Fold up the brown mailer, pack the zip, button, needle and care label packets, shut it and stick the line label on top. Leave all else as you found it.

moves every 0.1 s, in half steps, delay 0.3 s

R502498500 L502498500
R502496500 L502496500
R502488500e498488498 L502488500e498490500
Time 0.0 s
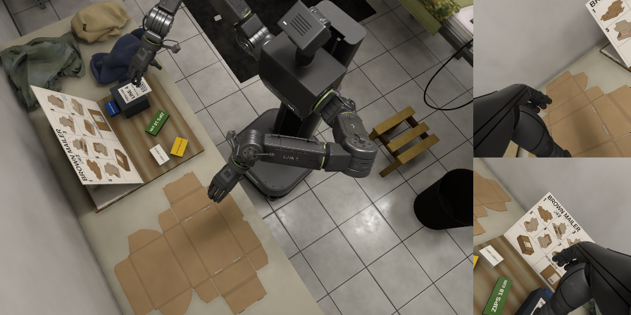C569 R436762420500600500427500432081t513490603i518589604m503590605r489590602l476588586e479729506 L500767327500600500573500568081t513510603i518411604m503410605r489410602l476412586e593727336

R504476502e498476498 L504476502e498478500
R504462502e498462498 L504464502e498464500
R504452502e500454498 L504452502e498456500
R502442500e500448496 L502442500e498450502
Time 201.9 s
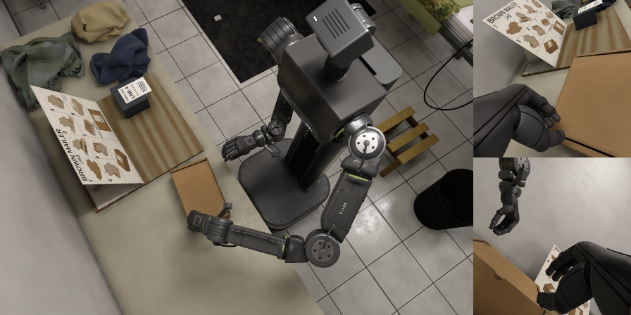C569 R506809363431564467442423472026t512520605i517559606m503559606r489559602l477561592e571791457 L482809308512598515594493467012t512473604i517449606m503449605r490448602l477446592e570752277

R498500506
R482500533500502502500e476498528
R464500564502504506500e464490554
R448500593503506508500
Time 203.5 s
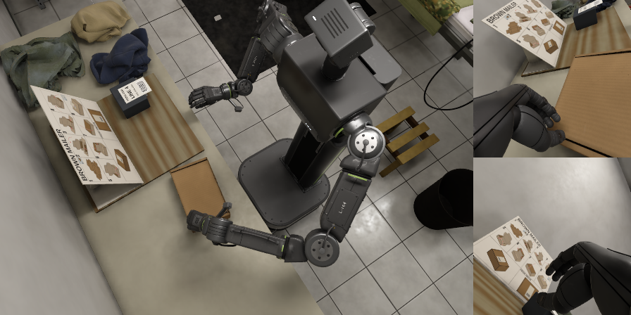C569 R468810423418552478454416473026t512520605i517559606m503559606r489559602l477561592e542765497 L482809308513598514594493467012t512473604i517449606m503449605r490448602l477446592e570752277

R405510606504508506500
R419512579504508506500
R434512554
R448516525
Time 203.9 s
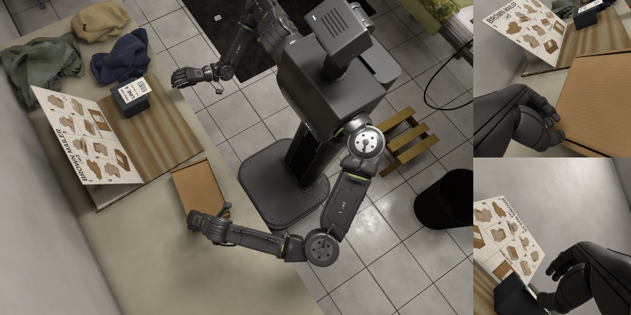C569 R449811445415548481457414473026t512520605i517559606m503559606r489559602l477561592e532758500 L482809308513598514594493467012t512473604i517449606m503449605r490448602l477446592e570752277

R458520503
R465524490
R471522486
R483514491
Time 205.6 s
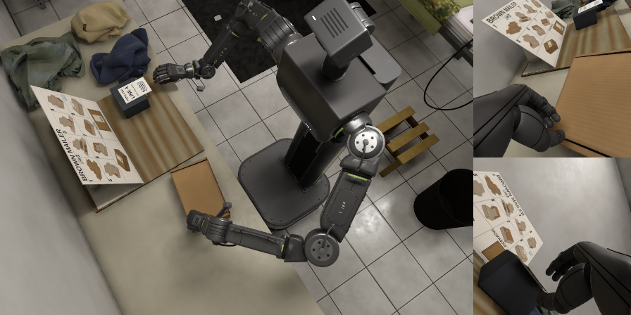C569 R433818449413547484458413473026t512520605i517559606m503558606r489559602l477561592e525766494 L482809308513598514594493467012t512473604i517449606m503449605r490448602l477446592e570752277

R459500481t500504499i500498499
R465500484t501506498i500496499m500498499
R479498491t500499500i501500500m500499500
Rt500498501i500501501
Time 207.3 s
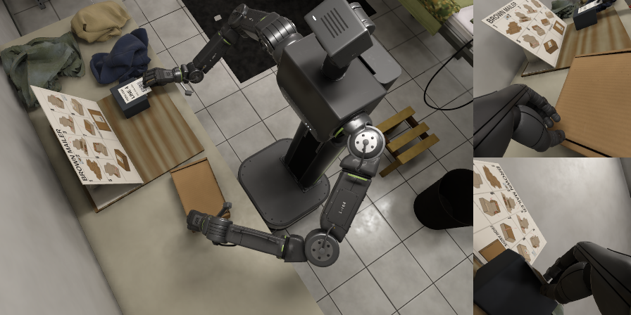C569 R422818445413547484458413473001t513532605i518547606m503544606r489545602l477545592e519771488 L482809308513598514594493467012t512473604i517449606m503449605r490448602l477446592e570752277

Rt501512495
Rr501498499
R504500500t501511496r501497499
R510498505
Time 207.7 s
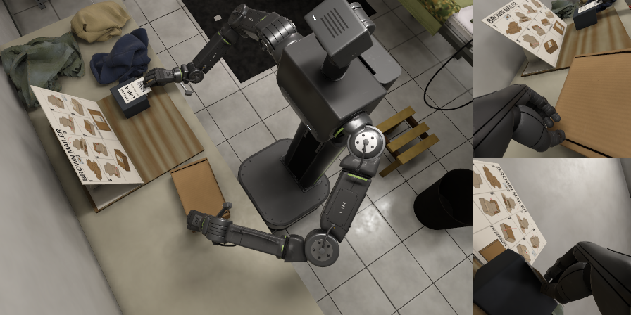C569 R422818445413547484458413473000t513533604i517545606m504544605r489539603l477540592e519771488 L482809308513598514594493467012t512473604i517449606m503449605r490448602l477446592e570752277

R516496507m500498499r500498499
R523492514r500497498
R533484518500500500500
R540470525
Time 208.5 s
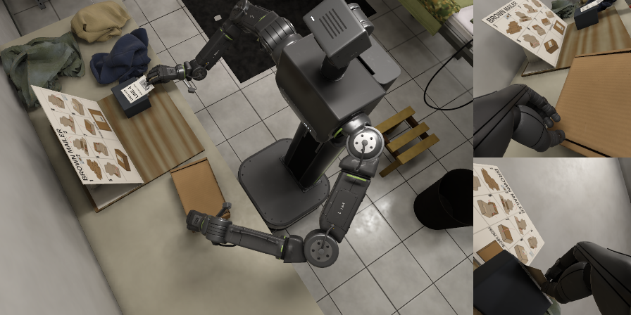C569 R427814448413547484458413473000t513535604i517544606m504544604r489537601l477540592e522764494 L482808308512598514594493467012t512473604i517449606m503449605r490448602l477446592e570752277

R537416514496500506500
R540432477
R545454431498504504500
R551472391500506502500
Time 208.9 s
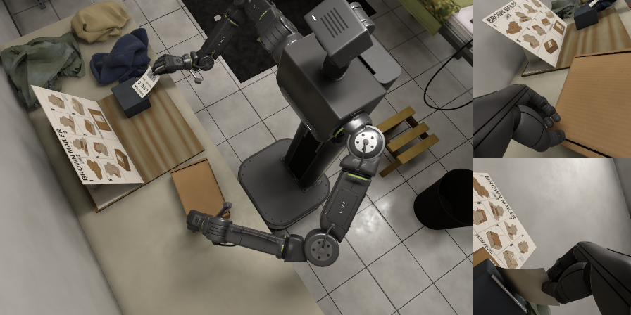C569 R434802453413546484459413473000t513535604i517544606m504544605r490536601l477540592e525750502 L482809308513598514594493467012t512473604i517449606m503449605r490448602l477446592e570752277

R555478369500506502500
R557484363500504502500
R557490363500504502500e516598447
R557496367500504500500e514602433
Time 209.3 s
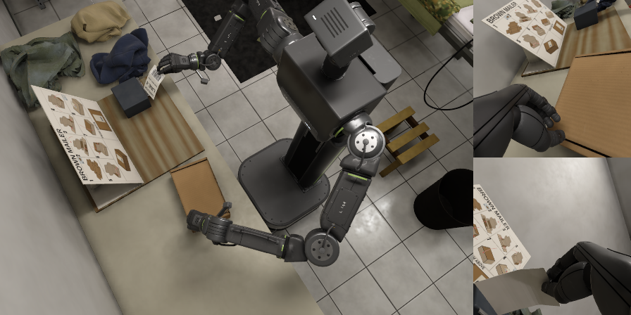C569 R442794440412545486459412475000t513535604i517544606m504544605r490536601l477540592e530756500 L482809308513598514594493467012t512473604i517449606m503449605r490448602l477446592e570752277

R555498369500504500500e517604421
R555498369500504500500e520602407
R555498367e521596397
R555498367498504500500e523588387
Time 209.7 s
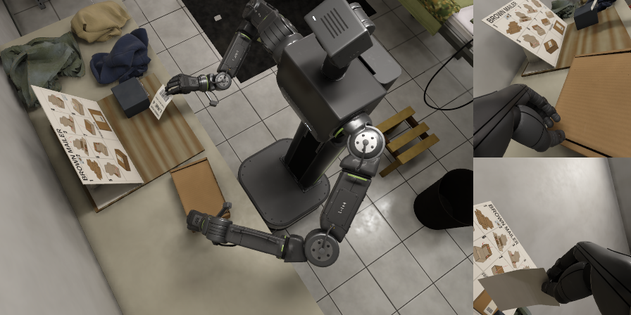C569 R451793416411544490459412477000t513535604i517544606m504544605r490536601l477540592e534774489 L482809308513598514594493467012t512473604i517449606m503449605r490448602l477446592e570752277

R555500367
R555500367500504500500
R555500367500504500500
R557500367500504500500
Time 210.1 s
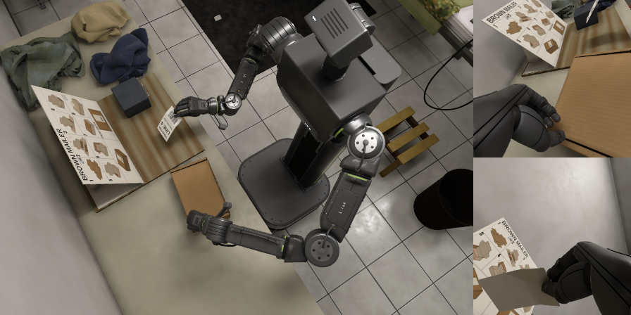C569 R461793393411544493458412479000t513535604i517544606m504544605r490536601l477540592e538791470 L482809308513598514594493467012t512473604i517449606m503449605r490448602l477446592e570752277

R557502365
R559506364500504500500t499508497r500500501
R559512362500504500500
R557516367500504500500e496502373
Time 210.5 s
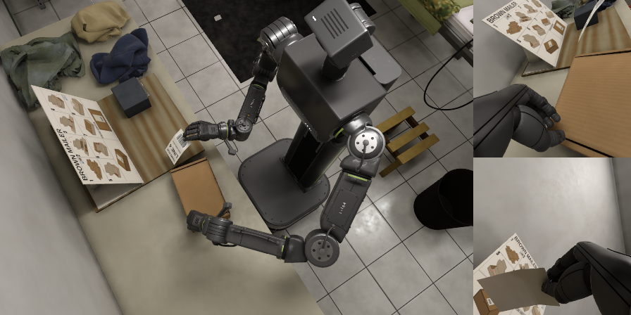C569 R470793370410544496457412480000t513535604i517544606m504544605r490536601l477540592e543799446 L482809308513598514594493467012t512473604i517449606m503449605r490448602l477446592e570752277

R550516385498502500500e471494394
R531510426e468494432
R514504467500500500500
hold
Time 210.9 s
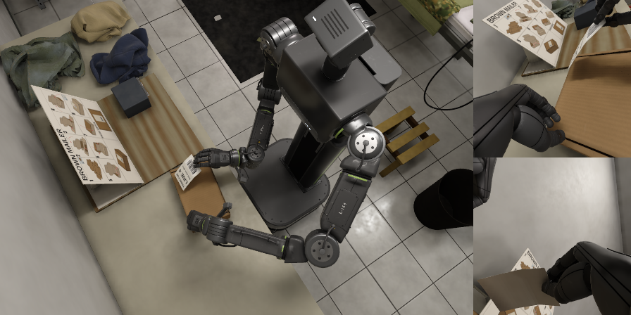C569 R480796346410544499457412481000t513535604i517543606m503544605r490536602l477540592e544800424 L482809308512598515594493467012t512473604i517449606m503449605r490448602l477446592e570752277

Rt499506498i500494498
Rt498505498i500495498m500498499r500501500
hold
hold
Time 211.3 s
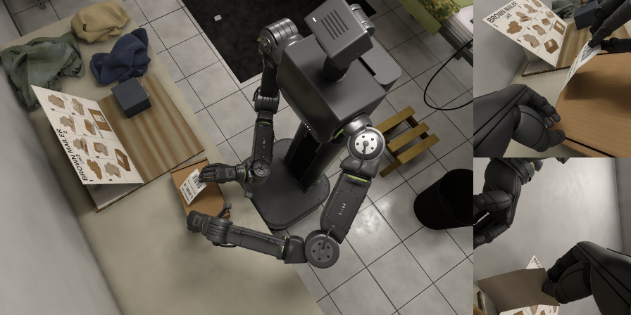C569 R483797339410544500457412482000t513535604i517543606m503544605r490536602l477540592e542800420 L482809308513598515594493467012t512473604i517449606m503449605r490448602l477446592e570752277

R500500504i500496499
R498502506
hold
hold
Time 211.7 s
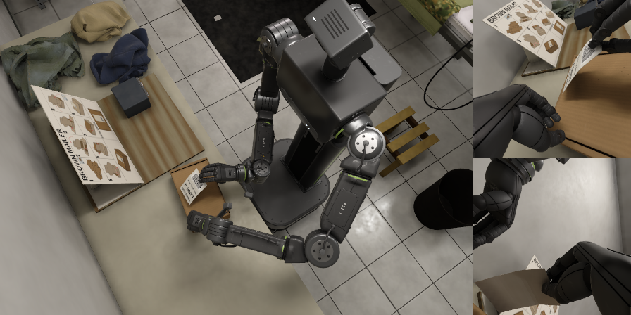C569 R483797339410544500457412482000t512534604i518543605m503544605r490537602l477540592e541800420 L482809308512598515594493467012t512473604i517449606m503449605r490448602l477446592e570752277

hold
hold
Re488498499
R500500502e478498501
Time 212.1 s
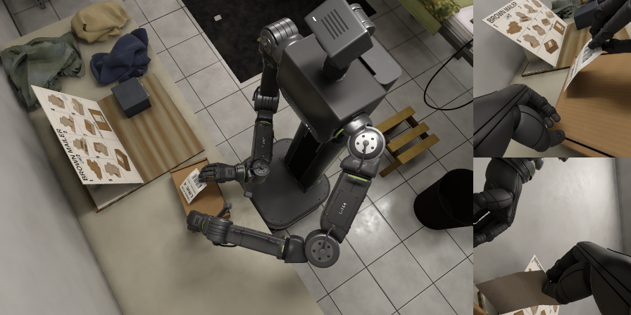C569 R482797339410544500457412482000t512534604i518543606m503544605r490537602l477540592e541800420 L482809308512598515594493467012t512473604i517449606m503449605r490448602l477446592e570752277

Re476498500
Rt500506498i499497499
hold
hold
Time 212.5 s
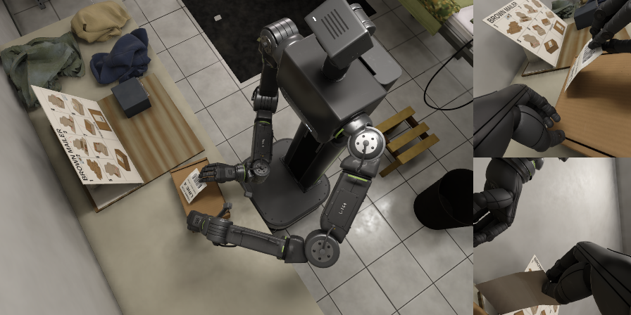C569 R482797339410544500457412482000t512534604i518543606m503544605r490537602l477540592e539800420 L482809308512598515594493467012t512473604i517449606m503449605r490448602l477446592e570752277

hold
hold
R500498504
hold
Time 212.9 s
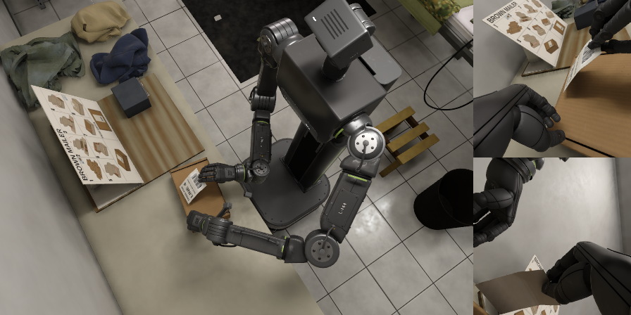C569 R482797339410544500457412482000t512534604i518543606m503544605r490537602l477540592e538800420 L482809308512598515594493467012t512473604i517449606m503449605r490448602l477446592e570752277

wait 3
B500501499
R500498502500498500500 L500498500498498500500 B499503496
R498498500 B498506493
R496498498500496500500 L500498498500496500500 B497508490
R494498496500494500500 L502498496500494502500 B497510488
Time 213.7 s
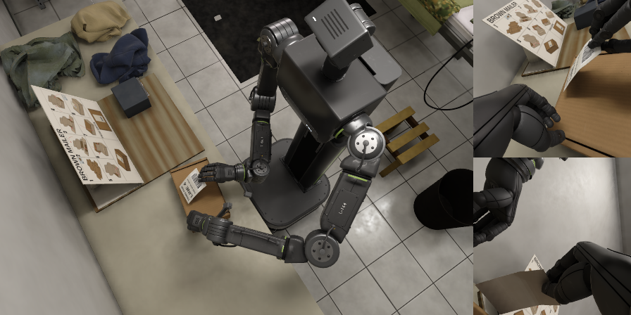C569 R482797340410544500457412482000t512534604i518543606m503544605r490537602l477540592e538800420 L482809308513598514594493467012t512473604i517449606m503449605r490448602l477446592e570752277

R492498495500492500500 L500500494500492502500 B496511486
R490498495498492500500 L498500494500492500500 B496513485
R490498497498492500500 L498500494500492500500 B495514484
R490500495500492500500 L498498494500492500500 B495514483
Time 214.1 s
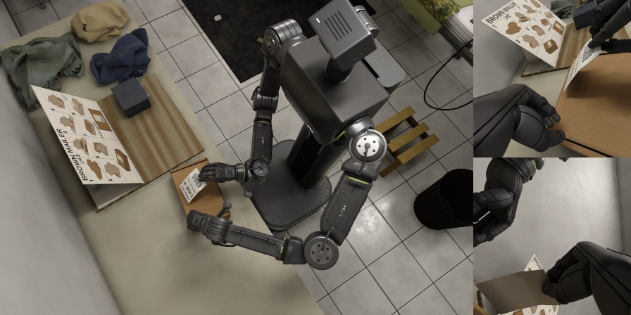C569 R482797340410544500456412482000t512534604i518543606m503544605r490537602l477540592e541800420 L482808308512598514594493466012t512473604i517449606m503449605r490448602l477446592e569752275

R490500495500492500500 L500498494500492500500 B495514482
R490500495500492500500 L500498496500492500500 B496514482
R490498497500492500500 L498498496500492500500 B496514483
R490498495500492500500 L498498496500492500500 B496513485
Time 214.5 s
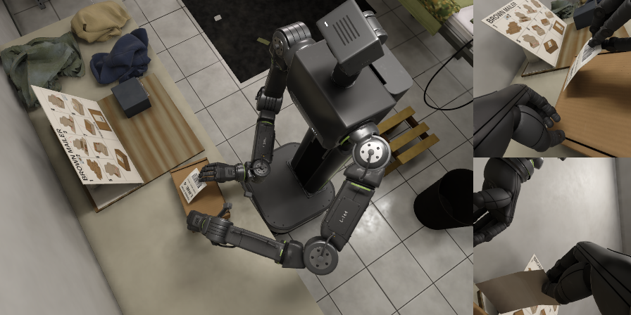C569 R482797340410544500456412482000t512534604i518543606m503544605r490537602l477540592e546800419 L482809308512598514594493466012t512473604i517449606m503449605r490448602l477446592e568752271

R490498497500494500500 L498498496500494500500 B496511487
R492498497500494500500 L500498498500494500500 B497509488
Rt501506498 L500498500 B498507490
R496500502500496500500 L500500502498496500500 B498506493
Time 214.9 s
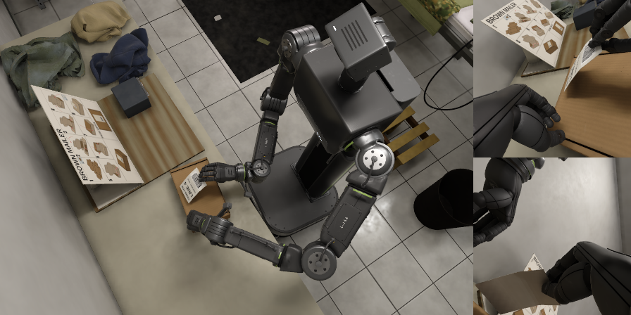C569 R482797339410544501456412482000t512534604i518543606m503544605r490537602l477540592e550800418 L482809308512598514594493466012t512473604i517449606m503449605r490448602l477446592e567751268

B499503496
L502498500
hold
L500498504
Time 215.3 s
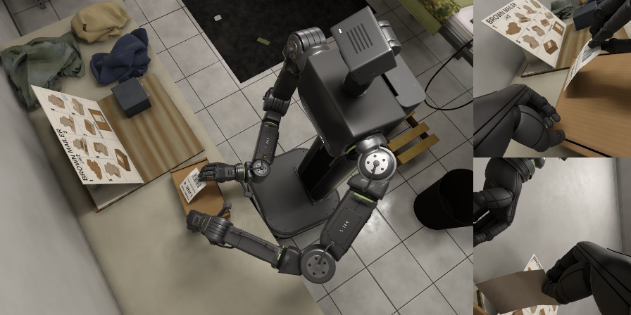C569 R482797340410544501456412482000t513534604i518543606m503544605r490537602l477540592e551799418 L482809308513598514594493466012t512473604i517449606m503449605r490448602l477446592e566751267

hold
hold
R504502496508508505500 L495496518494508500500
R507504492516516507500 L488494533490516499500
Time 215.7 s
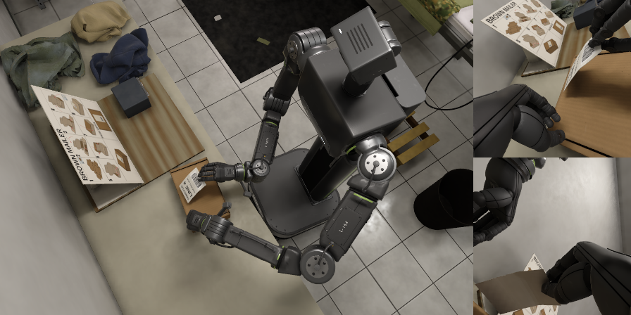C569 R482797340410544500456412482000t513534604i518543606m503544605r490537602l477540592e551799418 L482809308512598514594493466012t512473604i517449606m503449605r490448602l477446592e566751267

R505508492516516507500 L479494549484522501500
R504512494512512505500e512498471 L476494555482526501500
R502516498e511500483 L476494555482526501500
R504520502 L481492549484524499500
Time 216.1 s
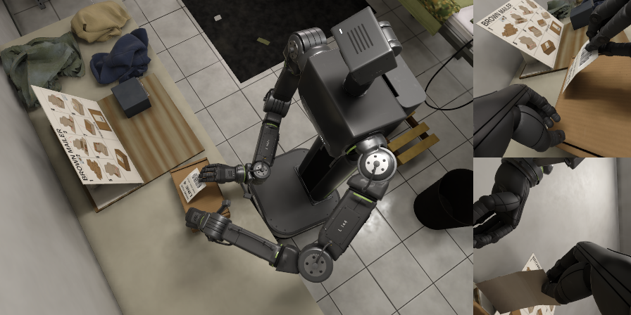C569 R482798339410542508457412479000t513534604i518543606m503544605r490537602l477540592e552799414 L480808311513599509592491461012t512473604i517449606m503449605r490448602l477446592e562751269

R506528504 L488494533
R512534507
R516538507 L500498504498502502500
R519538509 L499500508
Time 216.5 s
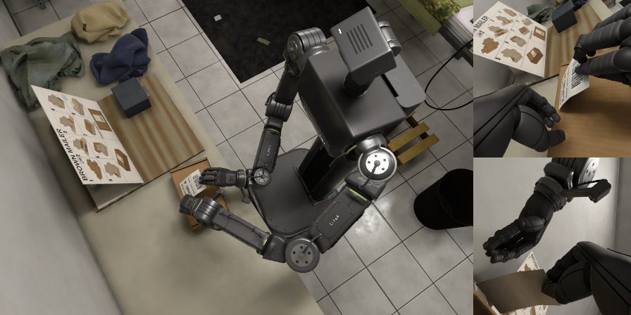C569 R483801339409540513458412478000t513534604i518543606m503544605r490537602l477540592e553799412 L476807320514599497585486449012t513473604i517449606m503449605r490448602l477446592e554750275

R519538509502500496500 L489512539
R517538509503500492500 L477524573500500500500
R513536509505502486500 L475534581
R511530509505502484500 L479536569
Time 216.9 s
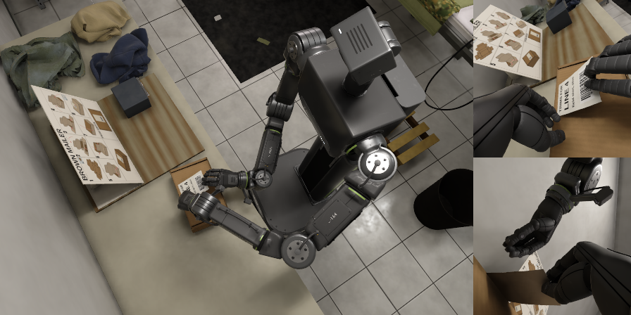C569 R485808340409540513458412477000t513534604i518543606m503544605r490537602l477540592e555799413 L475808321513599495584486447012t513473604i517449606m503449605r490448602l477446592e553750277

R510518507503502488500 L491536542
R506508502 L501532518
L508528507e499508508
Rt500504499i500497499 L508524503
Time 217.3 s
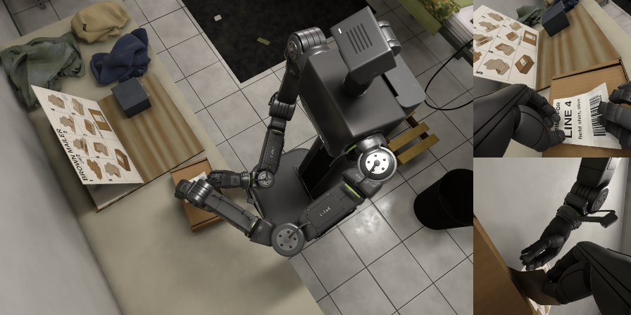C569 R488814341413547515451416475000t513534604i518543606m503544605r490537602l477540592e557800413 L471814334514599495584486447012t513473604i517449606m503449605r490448602l477446592e547754286

Rt500502500i500499500m500499500
Rt500499500i500501500m500501500
R502496500t500499500m500502500r500502500l500502500 L504508500
Rt500498500i500502501m500503500r500503500l500503500 Li501498500
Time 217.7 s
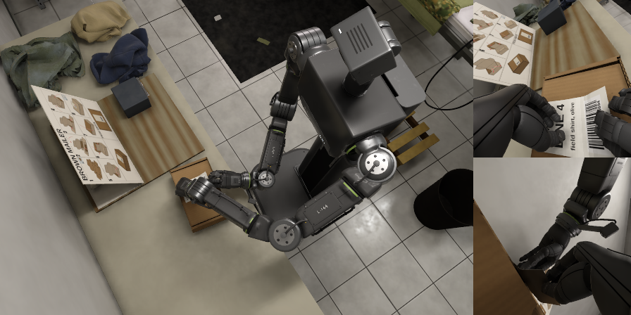C569 R488815341413548515450417476000t513534604i518543606m503544605r490537602l477540592e558800413 L471818335513599496584486447012t513473604i517449605m503449605r490448602l477446592e547755287

Rt500497500i500503500m500503500r499504500l499503500
Rr500503500l500503500 Lm500499501
Rt500498500 Li501497500
R502500502t500498499i500503500
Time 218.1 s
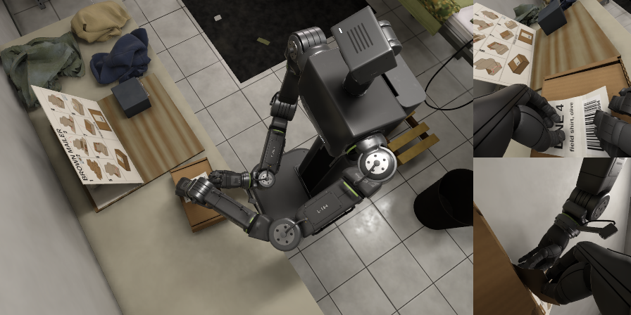C569 R488815341413548515450417476002t513532604i518546607m503546605r490540602l477542592e558800413 L471818335513599496584487447011t513473604i518450605m503449604r490448602l477446592e547755287

Li500496501m500498502
hold
Lt500499500i500496501
Rt499498500i500506501m500502500r500502500l500502500 Lt500499500i500499501m500498501
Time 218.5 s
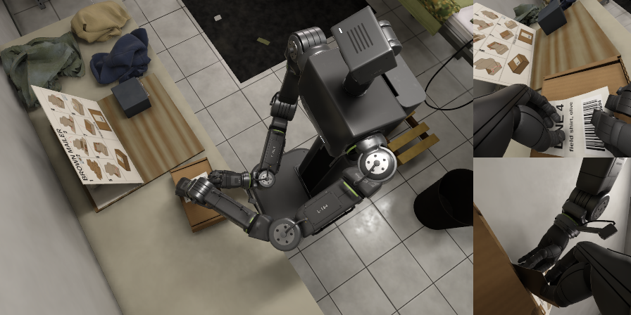C569 R488815341413548515450417476003t513529604i517543606m503547605r490541602l477544592e558800413 L471819335513599496584487447011t513473604i518449604m503450604r490448602l477446592e547755287

Rt499496500i500508499m500504500r500508500l500508500 Lt500500501i500499501
R504496502t499496501i500508500r500510501 Lt500501500
Rt499492501i500509499m500506501r500508500l500507500 Li500498501m500497501
R508496503t498494501i500505500m500503501r500507501l500506500
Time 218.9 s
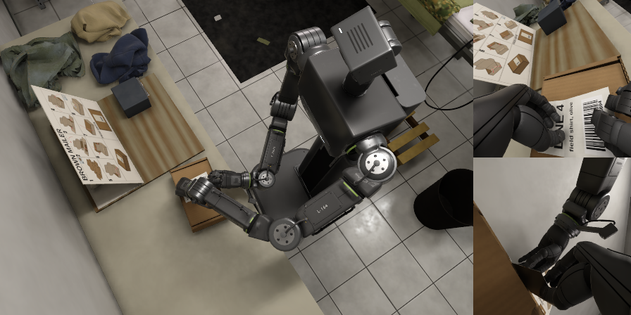C569 R488815341413548515450417476006t513528603i517544606m503548605r490542601l477545592e558800413 L471818335513599495584487447011t513472604i518449605m503450605r490448602l477446592e547755287

R520498505498498500500t498492500i500505499m500504500r500506500l500506500 Lm500497502
R536498508496494498500t497494500i500502500e529504518 Lm500497502
R547498513492492495500t499499500i500503500m500503500r500504500l500504500 Li500497501
R551498517488488495500t500501500i500504500m500504500r500504500l500504500 L504504500t500499500
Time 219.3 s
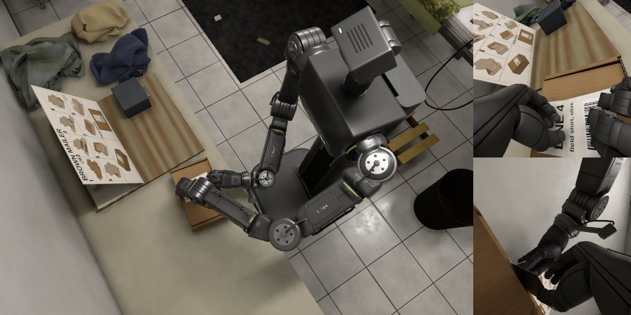C569 R489814341413548515450417476019t514522605i517554606m503553605r490552602l477554592e558800414 L471818335513599496584487447012t512473604i518450605m503449604r490448602l477446592e547755287

R540492537488480493500t501501500i500505500m500505500r500505500l500505500 L504496500i500497501m500497502
R524486562489472489500i500503500r500503500 L508488503m500497502
R504474592489464485500t501496500i500506500m500506500r500506500l500506500 L533486514
R491464614489456483500t500498500i500502500m500502500r500502500l500502500 L558490526i500501500m500499500
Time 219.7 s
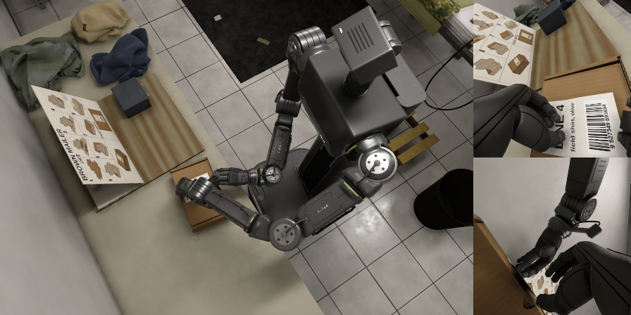C569 R497814343414551507449417477026t512519604i517557605m503557605r490558602l477559592e564801422 L472818335513599496584487447012t512473604i518449605m503449605r490448602l477446592e547755287

R474458621491454483500t500494500i500506500m500506500r500506500l500506500 L555504524i500502499m500502499
R458454616495456484500t500498500i500502500m500502500r500502500l500502500 L533514514
R431452608497458484500t500494500i500506500m500506500r500506500l500506500e407398658 L510516505m500502499
R409450600501460482500t500498500i500502500m500501500r500502500l500501500e391376641
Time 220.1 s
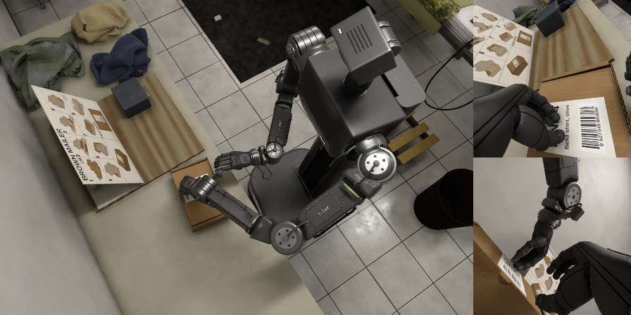C569 R497810359421559484447421470033t513517604i517562605m503562605r490563602l477564592e561796452 L478817338513599495584486447014t513473604i518447606m503446607r490448602l477446592e550756283

R396450591505464482500t500494500i500506500m500505500r500506500l500505500e390364615 L502498498
R399454578507470484500m500504500r500504500e410370584 L508488499
R432468552505482488500 L530484508
R468482524502492494500 L553488520
